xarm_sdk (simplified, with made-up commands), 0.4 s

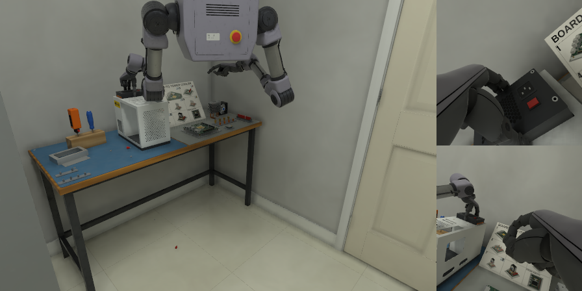R 417 -141 1110, 13 60 -79, 75 46 47, 0, tips 33 78 95, 26 110 121, 5 40 64, -11 38 58, -27 36 55. L 603 341 1023, 5 5 -100, -91 -40 -6, 80, tips 14 1 125, 25 -94 126, 5 -94 126, -12 -43 56, -28 -40 51. Base. Camera -1097 343 1353, 88 -29 -38, -31 -95 1
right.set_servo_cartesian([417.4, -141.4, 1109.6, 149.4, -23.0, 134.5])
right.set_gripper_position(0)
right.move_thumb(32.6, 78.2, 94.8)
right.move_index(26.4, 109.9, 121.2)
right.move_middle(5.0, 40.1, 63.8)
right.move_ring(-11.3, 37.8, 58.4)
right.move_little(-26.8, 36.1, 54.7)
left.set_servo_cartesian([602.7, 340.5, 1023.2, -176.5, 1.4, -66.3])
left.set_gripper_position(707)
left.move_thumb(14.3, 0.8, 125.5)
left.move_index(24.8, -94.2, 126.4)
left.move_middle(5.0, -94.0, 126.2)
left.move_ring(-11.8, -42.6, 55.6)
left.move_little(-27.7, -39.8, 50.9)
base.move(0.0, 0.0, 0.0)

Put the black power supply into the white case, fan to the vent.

right.set_servo_cartesian([418.4, -140.9, 1109.9, 149.4, -23.0, 134.5])
right.move_thumb(32.8, 78.2, 94.8)
right.move_index(26.0, 110.0, 121.1)
right.move_middle(5.0, 40.2, 64.0)
right.move_ring(-11.1, 37.9, 58.3)
right.move_little(-26.6, 35.4, 55.3)
left.set_servo_cartesian([603.6, 341.2, 1022.6, -176.4, 1.5, -66.3])
left.set_gripper_position(676)
left.move_thumb(14.3, 1.1, 125.4)
left.move_index(24.8, -94.6, 126.9)
left.move_middle(5.0, -93.9, 126.2)
left.move_ring(-11.6, -42.7, 55.6)
left.move_little(-27.5, -39.9, 50.8)
base.move(-0.2, 0.2, 0.0)
